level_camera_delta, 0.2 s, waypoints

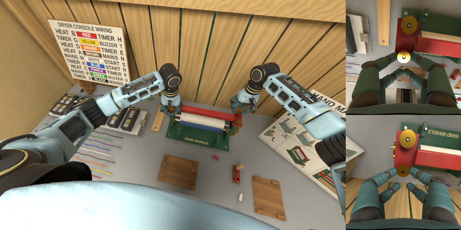R 329 530 382, 0 100 0, -100 0 10, 22, tips 19 -19 131, 19 19 131, -19 14 130, -19 -14 129. L -9 531 369, 0 100 0, 99 0 -10, 21, tips 18 19 131, 19 -18 130, -19 -7 127, -19 7 127. Base. Camera 1549, 0 84 55, 100 0 0

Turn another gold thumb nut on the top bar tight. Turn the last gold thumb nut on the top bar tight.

R512501493500584500485t500504499i500493498m500498500r500502500 L488499506501584500486t500492498i500512496m500501500r500498499 B500500500
